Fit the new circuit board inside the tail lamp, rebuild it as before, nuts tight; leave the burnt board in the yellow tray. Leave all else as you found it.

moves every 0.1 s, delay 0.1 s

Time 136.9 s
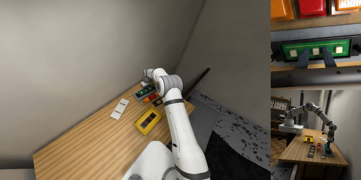C550 R527681399500600500415500447032e537578318 E545550

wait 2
R500494500
R500488500
R500482498500498500500
R500481495500493500527
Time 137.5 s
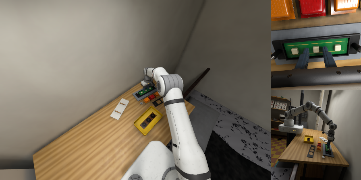C550 R527678399500600500415500447032e537576318 E545550

R500486487500480500500
R500494478500467500500
R500498472500458500500
R500499469499454500500
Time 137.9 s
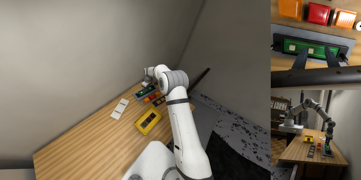C550 R527673392500600500439500420047e537568314 E545550

R499499468499452500500
R499499468500452501500
R500500468500452501500
R500500469499454500500
